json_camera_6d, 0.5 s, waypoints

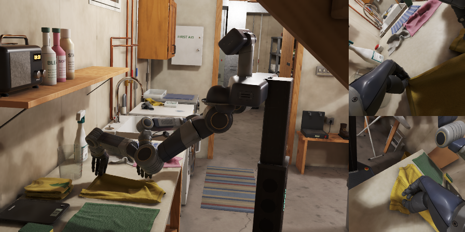R -119 270 1763, -4 98 20, 15 20 -97, 6, tips 13 37 123, 23 59 128, 3 58 126, -13 58 122, -29 60 110. L -334 271 1763, -13 97 21, -7 21 -98, 0, tips 11 -52 119, 18 -56 126, 1 -56 125, -12 -50 122, -28 -52 109. Base. Camera 673, 4 -98 -20
{"right": {"position": [-0.119, 0.270, 1.763], "rotation": [0.988, 0.011, 0.151, 0.146, 0.205, -0.968], "gripper": 0.006, "thumb": [0.013, 0.037, 0.123], "index": [0.023, 0.059, 0.128], "middle": [0.003, 0.058, 0.126], "ring": [-0.013, 0.058, 0.122], "little": [-0.029, 0.060, 0.110]}, "left": {"position": [-0.334, 0.271, 1.763], "rotation": [0.989, 0.140, -0.046, -0.075, 0.206, -0.976], "gripper": 0.000, "thumb": [0.011, -0.052, 0.119], "index": [0.018, -0.056, 0.126], "middle": [0.001, -0.056, 0.125], "ring": [-0.012, -0.050, 0.122], "little": [-0.028, -0.052, 0.109]}, "base": [0.000, 0.000, 0.000]}

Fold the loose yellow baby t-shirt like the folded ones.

{"right": {"position": [-0.116, 0.273, 1.763], "rotation": [0.979, 0.000, 0.204, 0.201, 0.177, -0.963], "gripper": 0.053, "thumb": [0.015, 0.013, 0.124], "index": [0.022, 0.080, 0.126], "middle": [0.004, 0.080, 0.126], "ring": [-0.012, 0.079, 0.121], "little": [-0.027, 0.082, 0.109]}, "left": {"position": [-0.334, 0.271, 1.764], "rotation": [0.990, 0.134, -0.046, -0.073, 0.208, -0.975], "gripper": 0.000, "thumb": [0.019, -0.072, 0.107], "index": [0.019, -0.038, 0.118], "middle": [0.005, -0.047, 0.121], "ring": [-0.012, -0.050, 0.122], "little": [-0.028, -0.052, 0.109]}, "base": [0.000, 0.000, 0.000]}
